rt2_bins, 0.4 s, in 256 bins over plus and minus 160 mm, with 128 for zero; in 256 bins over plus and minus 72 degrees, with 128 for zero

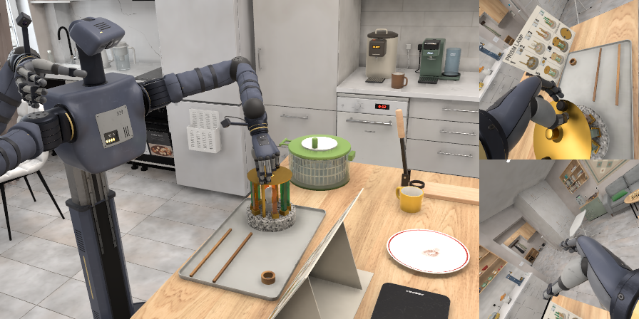R 517 -381 647, 95 29 -13, 30 -95 5, 96, tips 15 -12 123, 21 106 124, 4 106 125, -13 107 122, -28 104 102. L 544 223 191, 0 0 -100, -82 58 0, 33, tips 15 -22 125, 23 -71 125, 6 -70 125, -10 -41 65, -22 -39 60. Camera 1409 -892 866, -60 70 -40, 77 63 -6

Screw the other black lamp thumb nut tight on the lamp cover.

0 128 128 128 128 128 128 0 128 128 128 128 128 128 128 128 128 128 128 128 128 128 128 129 128 128 128 128 128 213 128 124 128 128 133 128 128 133 128 128 128 128 128 128 128
